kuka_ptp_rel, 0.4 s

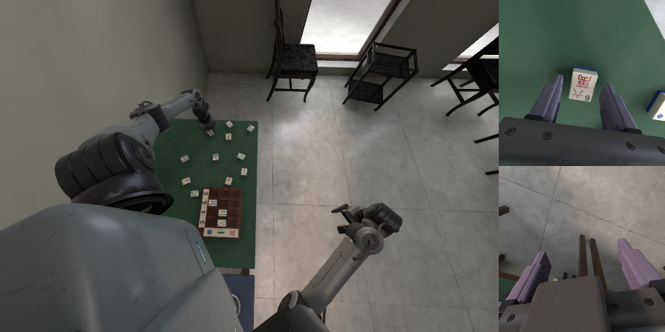R joints 21 -5 -14 84 1 -105 13, 536 -119 218, 0 0 -100, 0 -100 0, 94. L joints 2 53 -6 42 -59 -21 -46, 272 673 33, 0 0 -100, 100 9 0, 51. Torso joints 622. Base. Head 59 69. Camera 189 48 929, 19 31 -93, 86 -51 0

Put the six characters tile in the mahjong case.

L: PTP_REL {A1 2.21, A2 -0.75, A3 -1.17, A4 -3.32, A5 0.53, A6 0.48, A7 -2.03}
L: GRIP(0.0)
